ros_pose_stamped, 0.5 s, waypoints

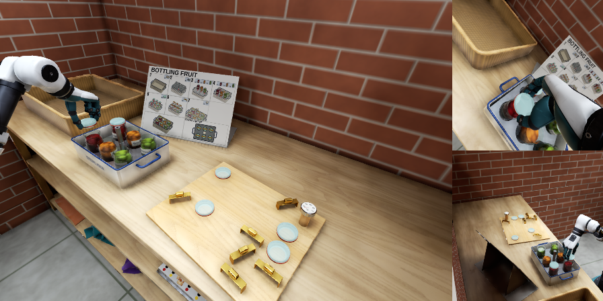R 654 -174 156, 0 0 -100, 100 5 0, 49, tips 15 14 125, 23 78 126, 6 78 125, -10 42 56, -22 41 51. Base. Camera 112 -816 525, 80 20 -56, 27 -96 4
pose: {position: {x: 0.6535, y: -0.1741, z: 0.1564}, orientation: {x: 0.689, y: 0.725, z: 0.001, w: 0.002}}
gripper: {position: 0.0491}
thumb: {thumb_x: 0.0146, thumb_y: 0.0139, thumb_z: 0.1245}
index: {index_x: 0.0235, index_y: 0.0783, index_z: 0.1256}
middle: {middle_x: 0.0061, middle_y: 0.0777, middle_z: 0.1254}
ring: {ring_x: -0.0101, ring_y: 0.0421, ring_z: 0.0563}
little: {little_x: -0.0217, little_y: 0.0409, little_z: 0.0511}
base: {forward: 0.0000, left: 0.0000, turn_left: 0.000}

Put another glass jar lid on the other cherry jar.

pose: {position: {x: 0.6540, y: -0.1756, z: 0.1558}, orientation: {x: 0.689, y: 0.725, z: 0.002, w: 0.001}}
gripper: {position: 0.0345}
thumb: {thumb_x: 0.0160, thumb_y: 0.0288, thumb_z: 0.1226}
index: {index_x: 0.0226, index_y: 0.0699, index_z: 0.1247}
middle: {middle_x: 0.0063, middle_y: 0.0703, middle_z: 0.1242}
ring: {ring_x: -0.0106, ring_y: 0.0417, ring_z: 0.0568}
little: {little_x: -0.0210, little_y: 0.0401, little_z: 0.0517}
base: {forward: 0.0000, left: -0.0001, turn_left: 0.000}
